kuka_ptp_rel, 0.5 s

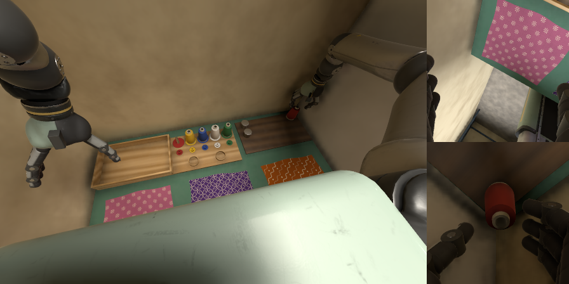R joints 97 57 -119 56 -68 14 39, 572 -594 918, 6 -4 -100, 61 79 1, 52, tips 0 -36 145, 23 34 146, 0 34 147, -23 34 146. L joints 153 33 -138 134 -77 48 -88, 314 287 1148, -31 29 -91, 25 -89 -37, 126, tips 0 76 145, 23 -74 147, 0 -74 147, -23 -74 147. Torso joints 775. Base. Head -12 60. Camera 118 -15 1487, 49 -10 -87, -21 -98 0

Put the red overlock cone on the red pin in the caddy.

R: PTP_REL {A1 -1.86, A2 -0.69, A3 0.16, A4 -1.28, A5 1.45, A6 0.38, A7 -0.04}
R: GRIP(52.8)
